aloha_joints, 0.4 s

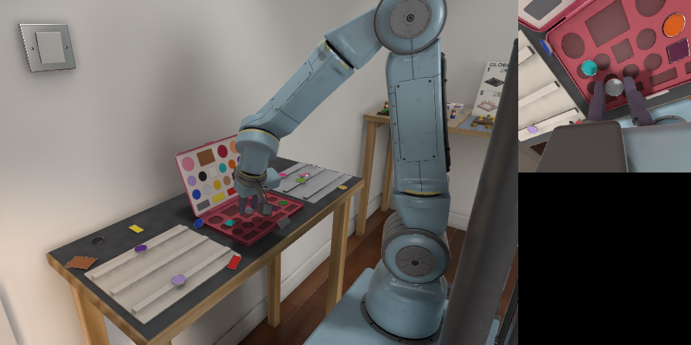R joints -18 4 3 134 -32 33 48, 413 100 56, 32 -8 -95, -26 -97 -1, 25. Torso joints 321. Camera -72 631 441, 59 -71 -38, -77 -63 -1
[-0.319, 0.075, 0.058, 2.331, -0.565, 0.578, 0.834, 0.35, 0.321]

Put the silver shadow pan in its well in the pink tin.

[-0.350, 0.090, 0.056, 2.357, -0.637, 0.535, 0.954, 0.31, 0.321]
